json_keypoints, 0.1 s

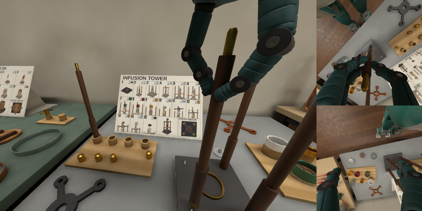R 250 -303 1164, 0 -1 -100, 0 100 -1, 126, tips 0 -75 146, 12 74 147, -12 74 147. L 342 -12 1046, -3 -4 -100, 61 79 -5, 3, tips 0 11 144, 12 -10 146, -12 -8 145. Base. Head 15 23. Camera 197 25 1074, 89 24 -39, 27 -96 0
{"right": {"points": [249.8, -301.9, 1284.2, 249.7, -375.6, 1164.6, 249.8, -229.5, 1163.8], "thumb": [0.0, -74.9, 145.6], "index": [11.5, 73.7, 146.7], "middle": [-11.5, 73.7, 146.7]}, "left": {"points": [346.0, -7.8, 1165.7, 349.4, -2.9, 1045.3, 335.2, -21.5, 1046.4], "thumb": [0.0, 11.2, 144.2], "index": [11.5, -10.4, 146.3], "middle": [-11.5, -8.2, 145.4]}, "base": [0.0, 0.0, 0.000], "head": [0.269, 0.401]}

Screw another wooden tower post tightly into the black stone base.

{"right": {"points": [249.9, -302.0, 1284.1, 249.7, -375.7, 1164.5, 249.8, -229.6, 1163.8], "index": [11.5, 73.6, 146.8], "middle": [-11.5, 73.6, 146.8]}, "left": {"points": [346.2, -8.7, 1162.7, 347.0, -3.4, 1042.4, 334.9, -19.3, 1043.3], "thumb": [0.0, -4.4, 136.4], "index": [11.5, 5.5, 139.3], "middle": [-11.5, 0.0, 142.1]}, "base": [0.1, 0.0, 0.000], "head": [0.268, 0.401]}
